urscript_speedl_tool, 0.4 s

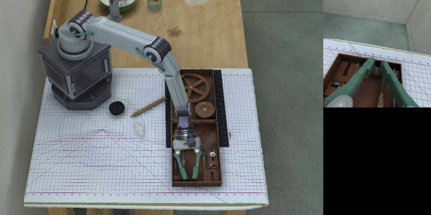R 90 1539 911, 10 63 -77, -99 15 0, 14. Camera 1580, 0 79 61, 100 0 0

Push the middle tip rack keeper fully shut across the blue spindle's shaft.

speedl(in_tool([0.002, -0.002, -0.004, 0.00, 0.00, 0.00]), a=5)
rq_move(220)
